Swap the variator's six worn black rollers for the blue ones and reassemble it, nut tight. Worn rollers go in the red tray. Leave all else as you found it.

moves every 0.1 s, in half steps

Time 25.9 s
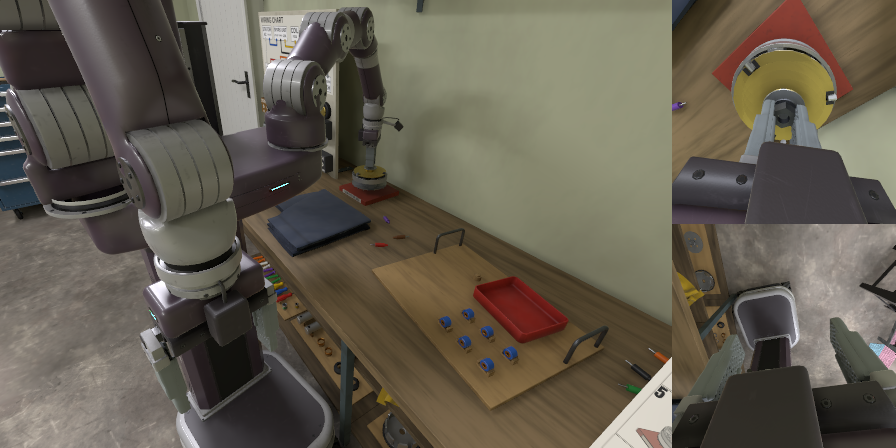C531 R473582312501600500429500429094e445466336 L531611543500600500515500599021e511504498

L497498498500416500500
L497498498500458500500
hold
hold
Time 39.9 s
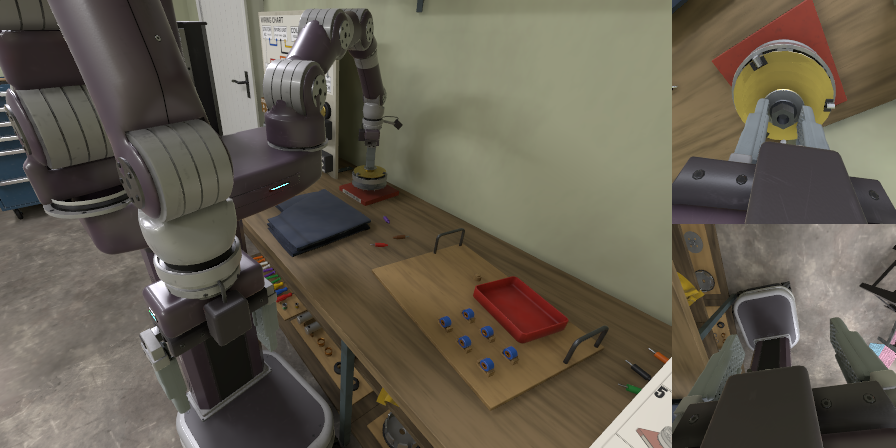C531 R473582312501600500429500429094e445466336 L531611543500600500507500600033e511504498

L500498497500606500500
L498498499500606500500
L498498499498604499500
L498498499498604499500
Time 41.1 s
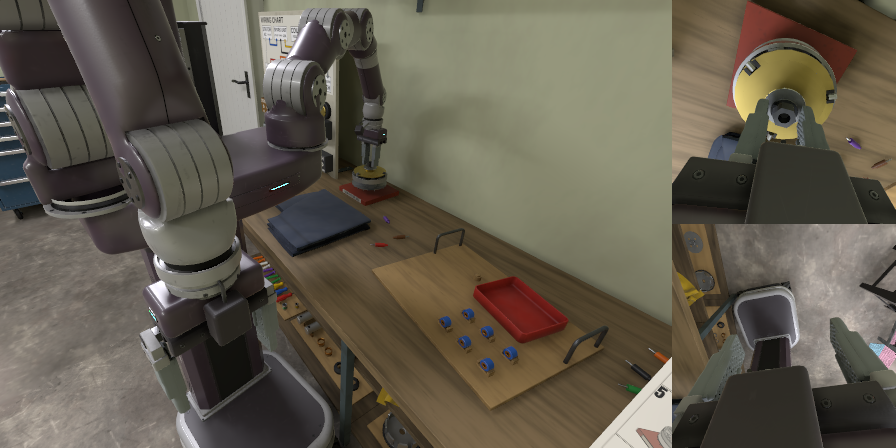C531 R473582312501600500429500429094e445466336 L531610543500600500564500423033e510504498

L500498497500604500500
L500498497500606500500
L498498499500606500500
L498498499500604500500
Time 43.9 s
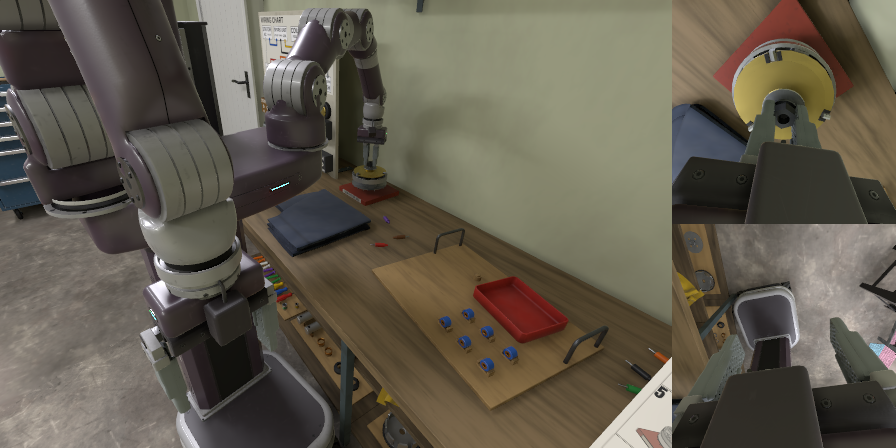C531 R473582312501600500429500429094e445466336 L531611543500600500598500481021e510504497

L498494499500386500500
L498492499500386500500
L498492499500386500500
L498492499500386500500
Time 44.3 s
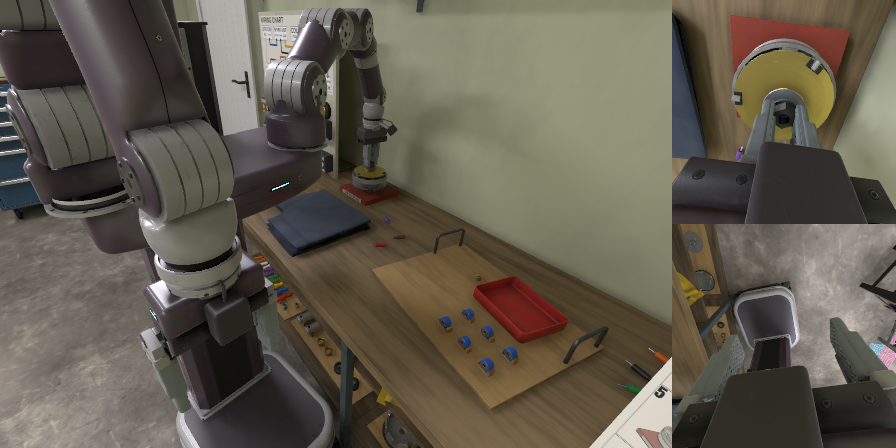C531 R473582312501600500429500429094e445466336 L531610543500600500586500551021e510504497

L498492499500384500500
L498492499500384500500
L498492499500386500500
L498492499500394500500
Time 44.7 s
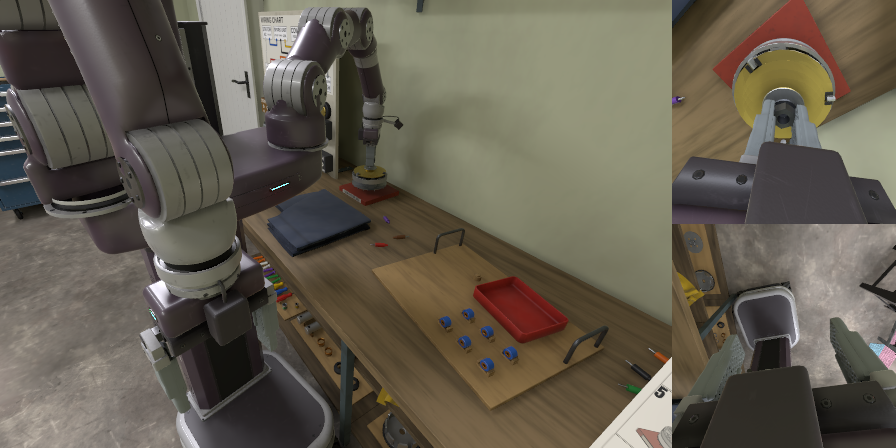C531 R473582312501600500429500429094e445466336 L531610543500600500510500599021e510504497

L497496498500432500500
L498500496499474502500
hold
L498498499500500500500
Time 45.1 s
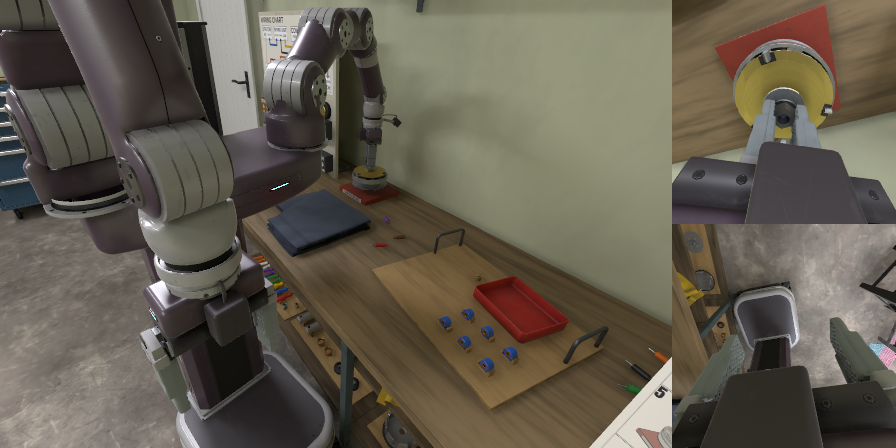C531 R473582312501600500429500429094e445466336 L531610543500600500490500599021e510504497

L498494499
L501480496500504500500
L507468488500510500500
L525466466500518500500
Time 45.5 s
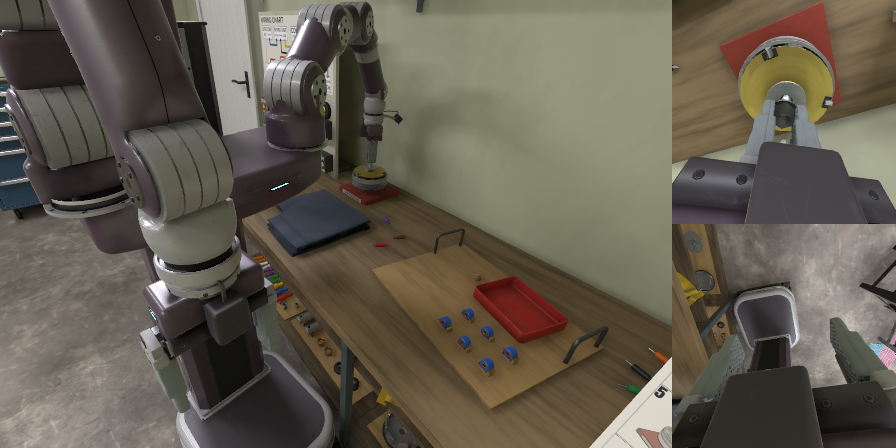C531 R473582312501600500429500429094e445466336 L532606542500600500494500600021e510501496

L546476442500524500500
L559486427500526500500
L564494420500526500500
L564502420497528500500
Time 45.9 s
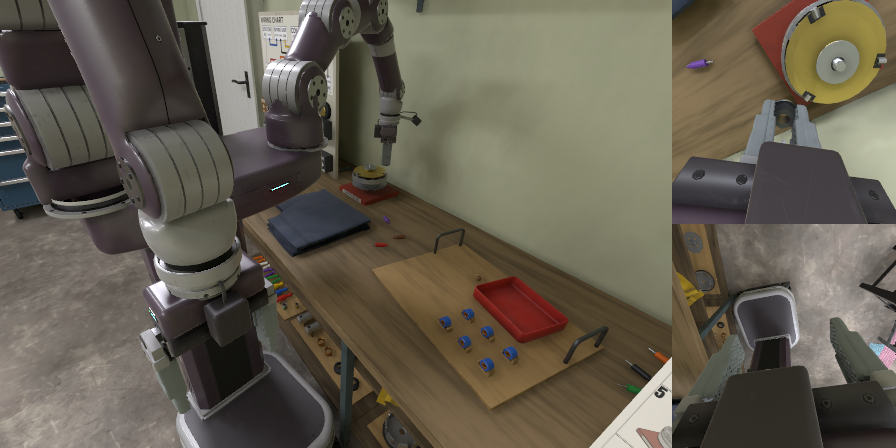C531 R473582312501600500429500429094e445466336 L544603526500600501513499599021e517495488

L563510422497530500500
L558528428498532499500
L549548437498534499500
L535572456498534499500
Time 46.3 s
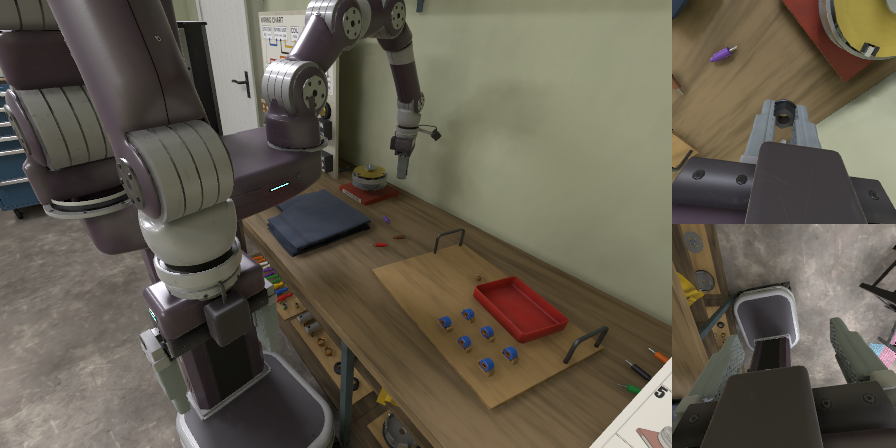C531 R473582312501600500429500429094e445466336 L556611513499600500536500593021e526497482

L519590474501532498500
L508596489501528498500
L501590496501526498500
L498572499501520498500
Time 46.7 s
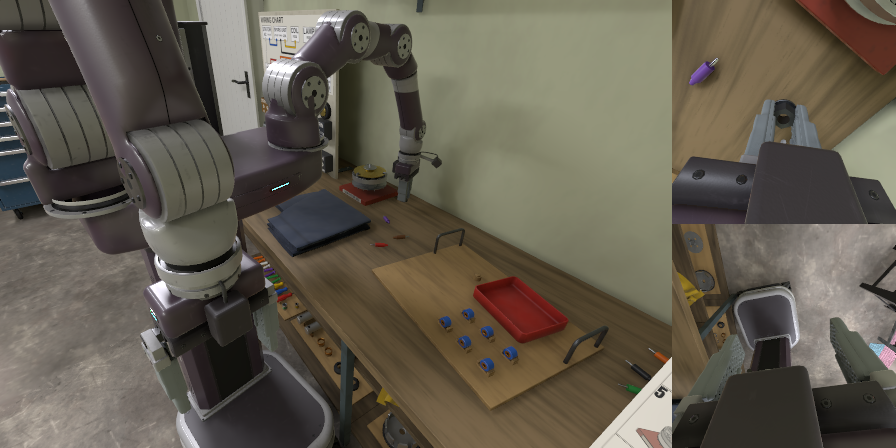C531 R473582312501600500429500429094e445466336 L557630510499600500553501585021e532512483

L497552500501512498500
L497534500501506498500
L497524500
L498512499
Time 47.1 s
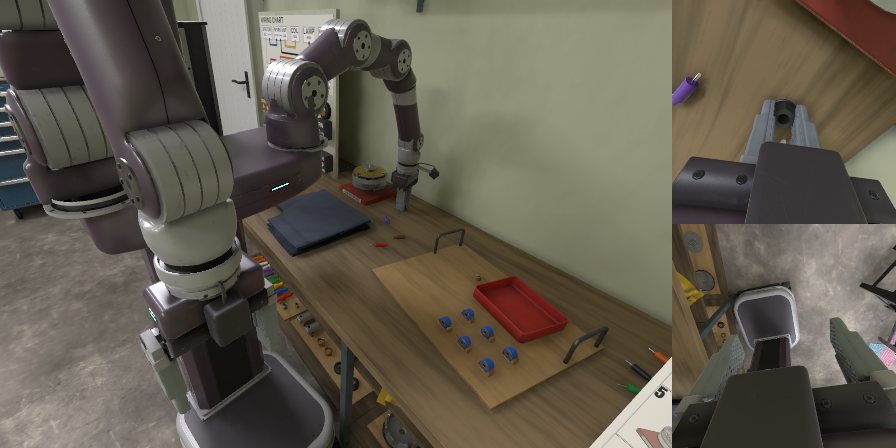C531 R473582312501600500429500429094e445466336 L557638510500600500557500582021e533520484

hold
hold
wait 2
L498500499500500500540
L498500499500500500540
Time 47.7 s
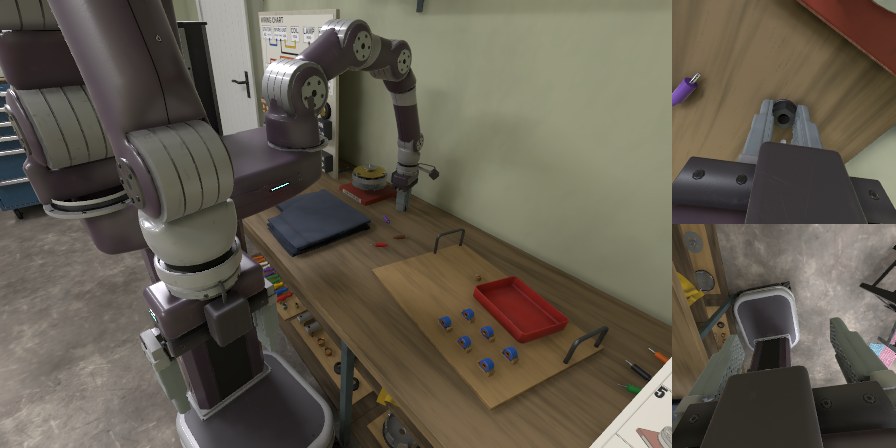C531 R473582312501600500429500429094e445466336 L557638510500600501557500582039e533520484

L497498500500500500523
hold
L498486499
L498466499
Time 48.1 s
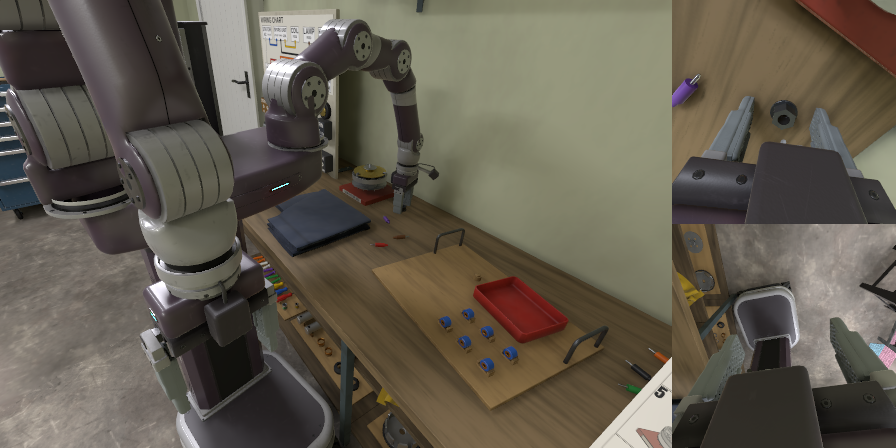C531 R473582312501600500429500429094e445466336 L557637510500600500557500582062e533520484

L498440499500504500500
L500418500500510500500
L496406502500514500500
L492400507498514499500
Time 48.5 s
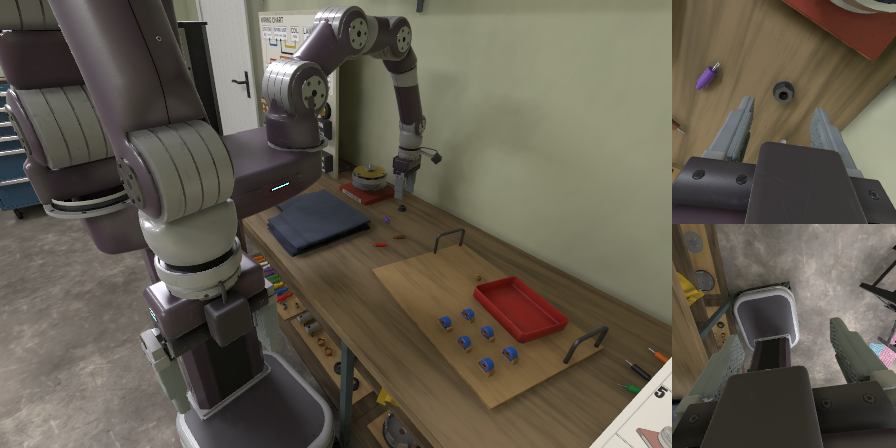C531 R473582312501600500429500429094e445466336 L557622510500600501561499579062e530506482

L480406520497516500500
L466418539499518502500
L450440557499518502500
L440464570499516502500
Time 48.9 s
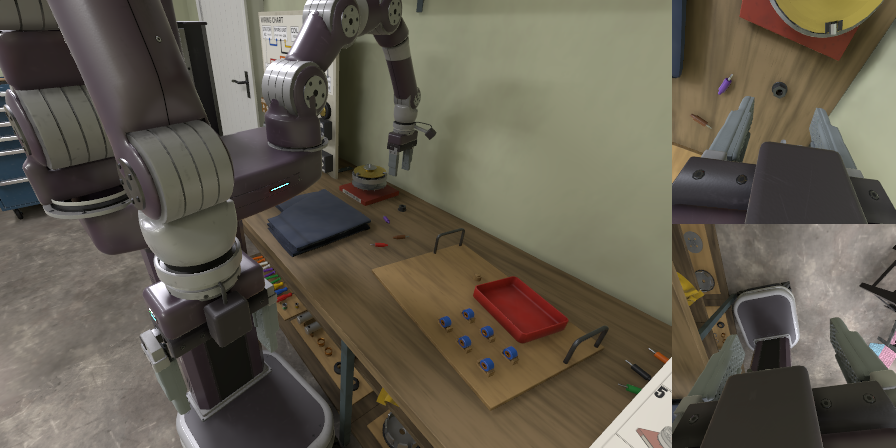C531 R473582312501600500429500429094e445466336 L551605518500600501571499571062e523494483

L434484576499516502500
L433494577500514500500
L434496576500514500500
L438500571502512501500
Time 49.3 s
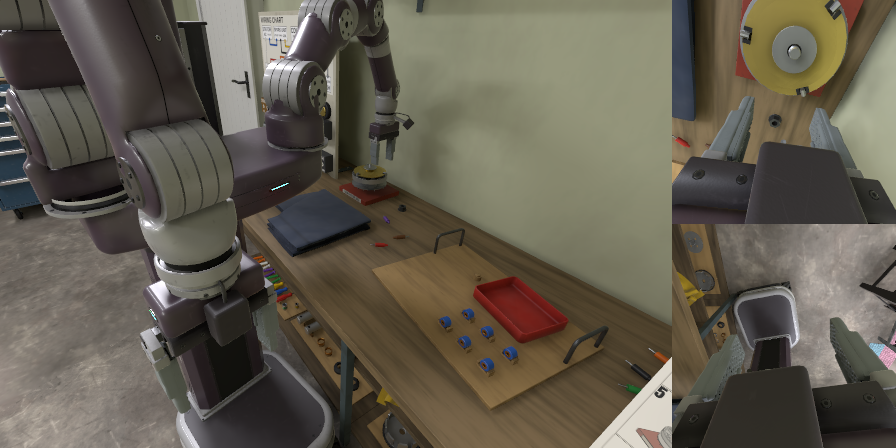C531 R473582312501600500429500429094e445466336 L538603534500600499578500563062e514496491

L450506558502510501500
L468516536502508501500
L485516516502506501500
L495508504
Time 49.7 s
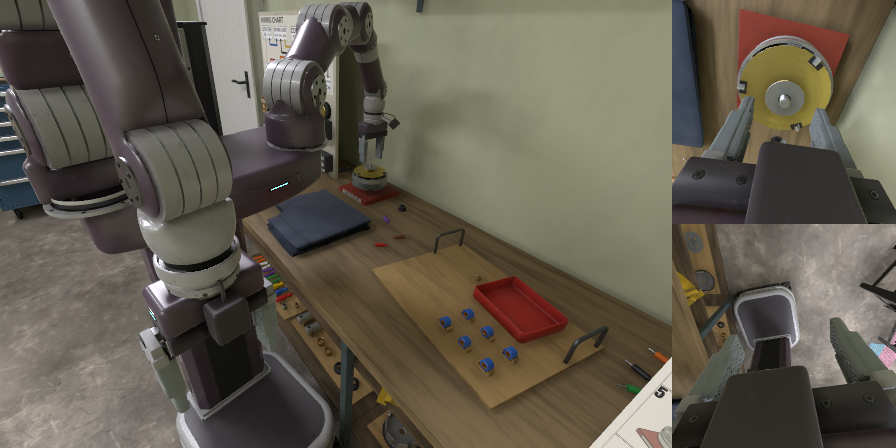C531 R473582312501600500429500430094e445466336 L531606543500600500582501558062e510501496

hold
hold
hold
L498518499
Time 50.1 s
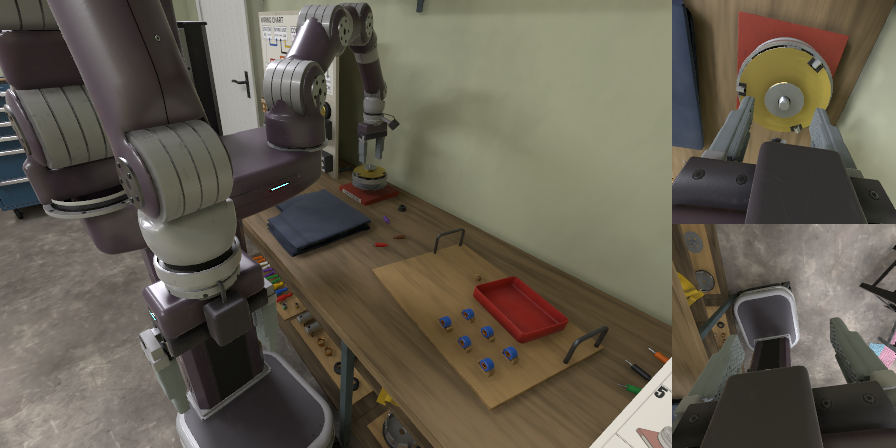C531 R473582312501600500429500429094e445466336 L531606543499600500582500558062e510501496

L498536499
L498540499
L498530499501500498500
L498516499
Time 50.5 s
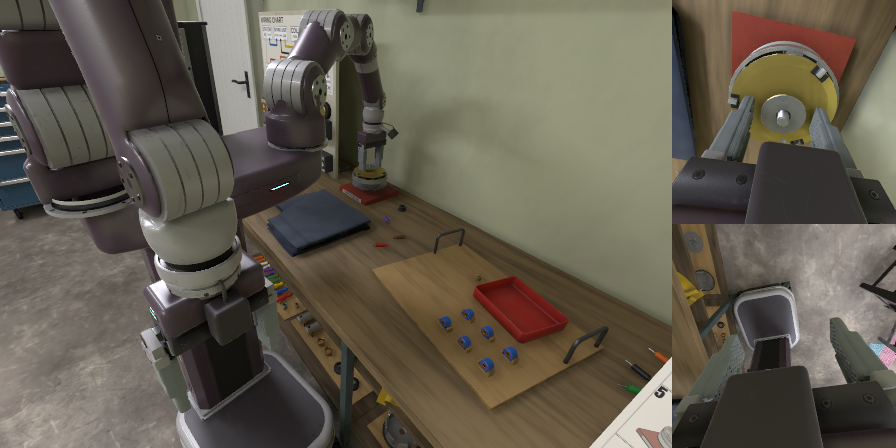C531 R473582312501600500429500429094e445466336 L531614543500600500582500558062e511507498

hold
hold
hold
L500498497500500500460
